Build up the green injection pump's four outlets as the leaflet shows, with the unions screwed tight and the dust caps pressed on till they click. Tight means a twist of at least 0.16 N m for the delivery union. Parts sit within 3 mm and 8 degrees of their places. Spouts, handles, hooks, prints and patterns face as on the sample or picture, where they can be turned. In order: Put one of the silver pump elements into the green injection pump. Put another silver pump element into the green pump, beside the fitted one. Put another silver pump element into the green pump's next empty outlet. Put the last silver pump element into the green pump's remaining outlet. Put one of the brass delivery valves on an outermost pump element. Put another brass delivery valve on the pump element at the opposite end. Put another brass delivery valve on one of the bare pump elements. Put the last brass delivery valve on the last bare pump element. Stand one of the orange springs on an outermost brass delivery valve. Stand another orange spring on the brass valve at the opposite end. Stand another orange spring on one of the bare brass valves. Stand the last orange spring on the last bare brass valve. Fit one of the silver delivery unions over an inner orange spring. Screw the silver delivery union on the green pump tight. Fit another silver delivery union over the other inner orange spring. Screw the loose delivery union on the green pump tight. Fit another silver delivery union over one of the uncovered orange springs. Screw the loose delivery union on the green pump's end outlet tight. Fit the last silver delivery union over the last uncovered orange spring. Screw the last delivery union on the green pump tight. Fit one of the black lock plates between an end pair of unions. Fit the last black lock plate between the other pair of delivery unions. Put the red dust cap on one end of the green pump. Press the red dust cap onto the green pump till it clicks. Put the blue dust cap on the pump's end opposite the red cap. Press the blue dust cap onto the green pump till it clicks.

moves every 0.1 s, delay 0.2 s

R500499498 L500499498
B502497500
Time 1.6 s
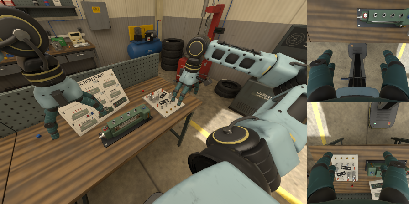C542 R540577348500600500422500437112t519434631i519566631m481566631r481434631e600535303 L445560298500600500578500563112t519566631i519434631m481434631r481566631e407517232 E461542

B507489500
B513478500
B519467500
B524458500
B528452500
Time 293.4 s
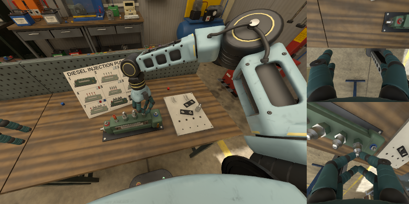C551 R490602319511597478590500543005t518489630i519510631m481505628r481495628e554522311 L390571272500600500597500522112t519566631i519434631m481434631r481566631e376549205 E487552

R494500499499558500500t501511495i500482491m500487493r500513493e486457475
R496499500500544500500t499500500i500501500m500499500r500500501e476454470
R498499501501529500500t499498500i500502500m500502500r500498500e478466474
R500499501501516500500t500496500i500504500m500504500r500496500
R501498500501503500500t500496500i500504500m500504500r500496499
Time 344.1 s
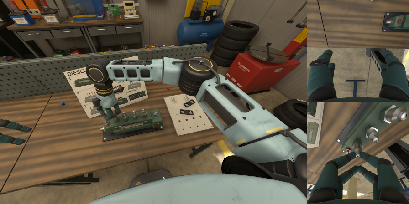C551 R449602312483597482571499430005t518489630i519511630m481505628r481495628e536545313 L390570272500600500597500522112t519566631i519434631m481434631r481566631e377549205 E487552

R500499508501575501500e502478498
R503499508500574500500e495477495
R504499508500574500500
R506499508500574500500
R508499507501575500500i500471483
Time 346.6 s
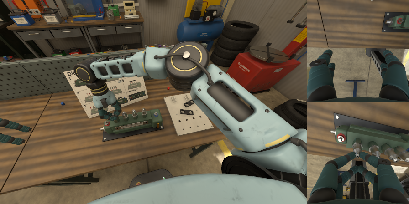C551 R453602311507597477596499527007t518488631i519511631m481506629r481494628e523534305 L390570272500600500597500522112t519566631i519434631m481434631r481566631e377549206 E487552

R502497499500494500500t500495500i500506500m500508501r500492501
R504495499500478500500t500495500m500508502r500491502
R506494500500458500500t500498500m500507502r500493502
R508494502500442500500r500495501e483505490
R508495504500432500500m500503501r500497501e482504488
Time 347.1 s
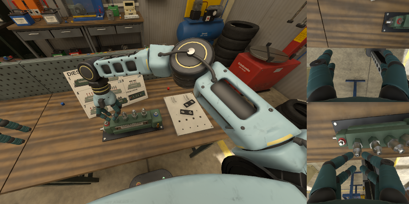C551 R453601311506597476597500523020t518481631i519517631m481514630r481486630e523534305 L390570272500600500597500522112t519566631i519434631m481434631r481566631e376549205 E487552

R508497505500428500500e483502489
R507498506500427500500e489501492
R505499507500426500500e493498494
R503499508500426500500e498495497
R501499508500426500500e503494500
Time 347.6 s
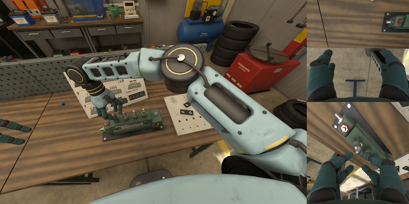C551 R456600313523597491535500594021t518482631i519518631m481518631r481482631e518534301 L390570272500600500597500522112t519566631i519434631m481434631r481566631e377549205 E487552

R499499508500426500500e507493503
R497500507500426500500e511493505
R496499506500426500500e515493508
R495499504500426500500e518495510
R494499503500426500500e520496511
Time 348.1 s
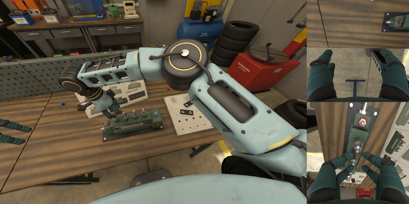C551 R455600318519597516435500576021t518482631i519518631m481518631r481482631e521531303 L390570272500600500597500522112t519566631i519434631m481434631r481566631e376549206 E487552

R493500501500426500500e522499512
R493499499500427500500e524503513
R492499497500427500500e523507513
R493499496500426500500e522511513
R494499495500426500500e522513512
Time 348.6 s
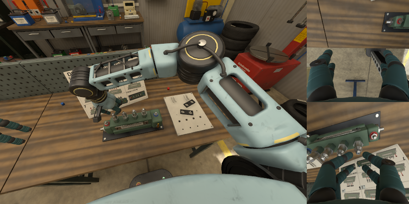C551 R451600319495597524402500480021t518482631i519518631m481518631r481482631e530531308 L390570272500600500597500522112t519566631i519434631m481434631r481566631e376550205 E487552

R496499493500426501500e518516511
R497500492500426501500e514518509
R499500491500426501500e509520507
R500500490500426501500e504522505
R502499490500426501500e497520502
